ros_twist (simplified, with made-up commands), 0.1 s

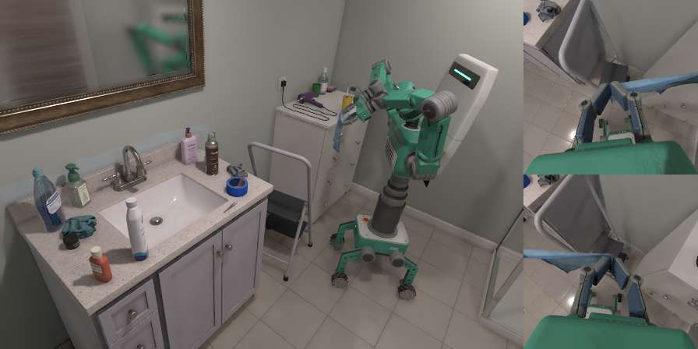R 401 -89 1123, 70 10 -70, -4 -98 -18, 3. L 402 77 1125, 70 -10 -70, 3 -98 18, 2. Base. Camera 634 1697 1742, 10 -84 -53, -98 -16 7

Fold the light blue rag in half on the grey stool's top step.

right_twist: {linear: {x: 0.007, y: 0.005, z: -0.089}, angular: {x: 0.00, y: 0.00, z: 0.00}}
right_gripper: {position: 0.000}
left_twist: {linear: {x: -0.001, y: 0.000, z: -0.087}, angular: {x: 0.00, y: 0.00, z: 0.00}}
left_gripper: {position: 0.000}
cmd_vel: {linear: {x: 0.000, y: 0.000}, angular: {z: 0.00}}
